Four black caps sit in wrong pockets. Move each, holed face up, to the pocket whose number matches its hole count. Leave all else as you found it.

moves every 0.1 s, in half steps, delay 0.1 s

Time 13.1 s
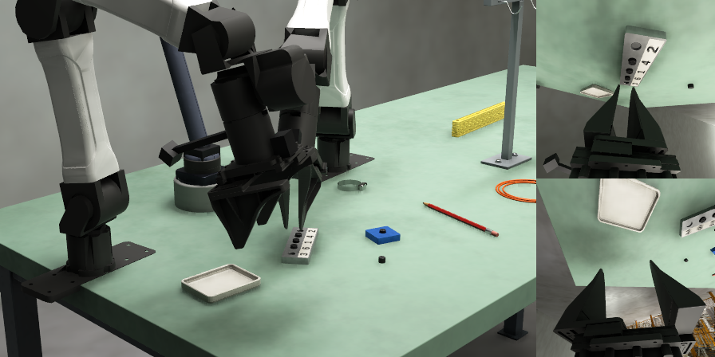C518 R495605517537592488533499594075 L507620554487579440595493471020

hold
L497502477497500503500
hold
hold
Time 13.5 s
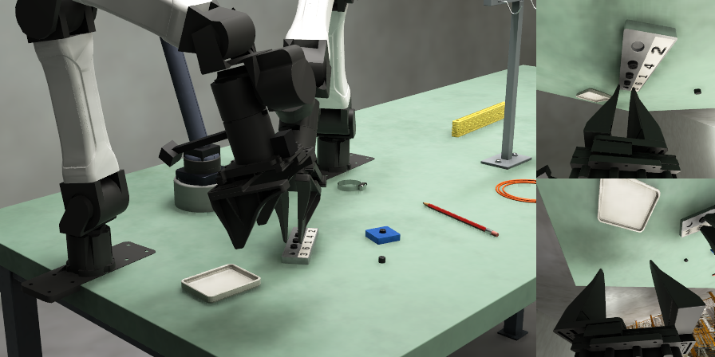C518 R495605517537592488533499594075 L506623552487580441595494471020

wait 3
L501512499503502497500
L506524511508506494500
L506532514511506491500
L507536516513506493500
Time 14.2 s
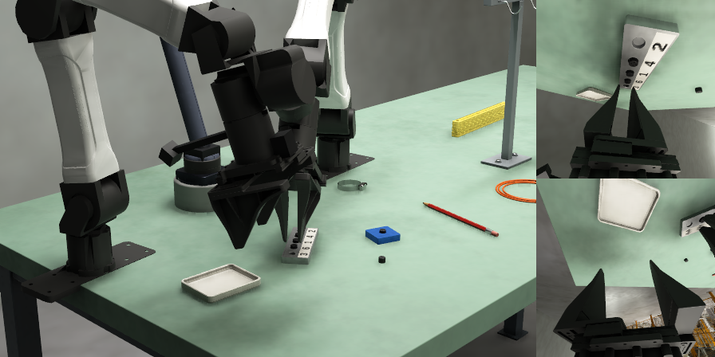C518 R495605517537592488533499594075 L506623552487580441595493470020

L507538516
L507534513511502494495
L504522507507502496500
L504514504504500499495
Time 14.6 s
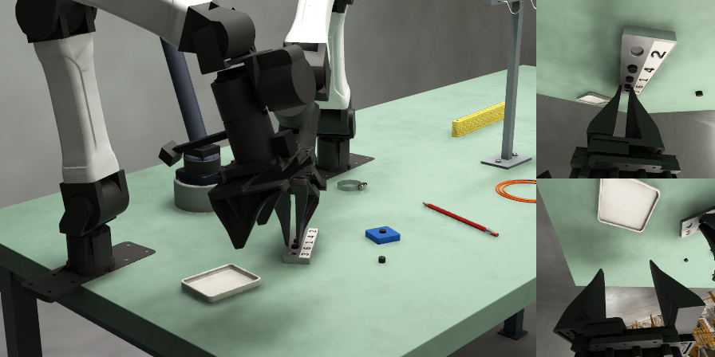C518 R495605517537592488533499594075 L506625552487581443595493468015

L504512504
L504512504504500499497
hold
hold
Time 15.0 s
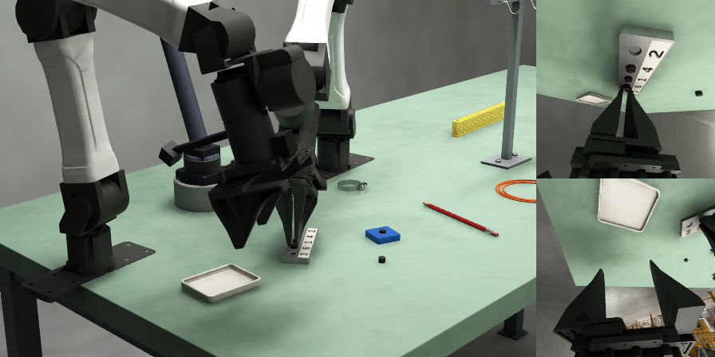C518 R495605517537592488533499594075 L506625552487581442595492469009

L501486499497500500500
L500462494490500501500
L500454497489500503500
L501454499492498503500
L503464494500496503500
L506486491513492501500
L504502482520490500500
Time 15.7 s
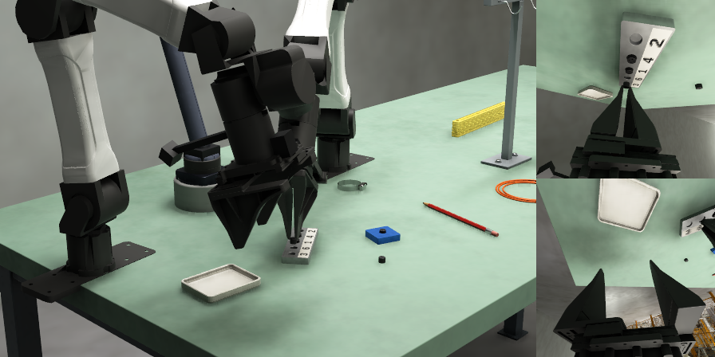C518 R495605517537592488533499594075 L506621552487579441595492469009

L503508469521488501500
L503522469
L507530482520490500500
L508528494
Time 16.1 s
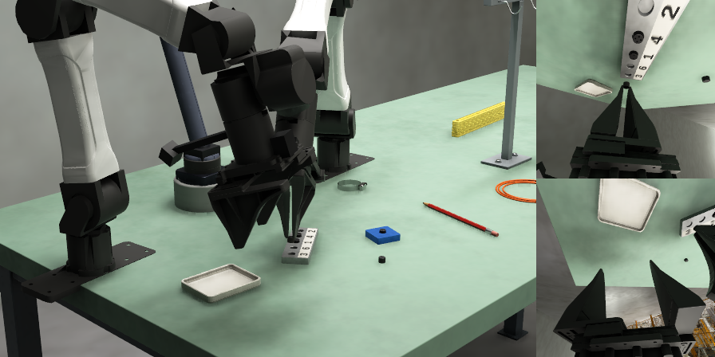C518 R495605517537592488533499594075 L505620547488582443596494471009

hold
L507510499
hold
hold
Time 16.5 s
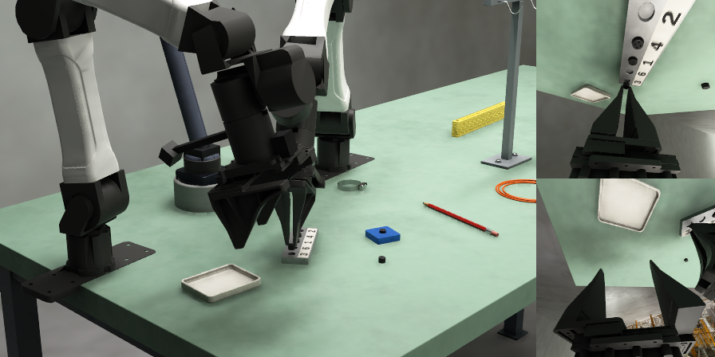C518 R495605517537592488533499594075 L506622547489584447596495472009

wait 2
L504514499504498499500
L501520501504500499500
L501526501507500499500
L501532501
L500532497
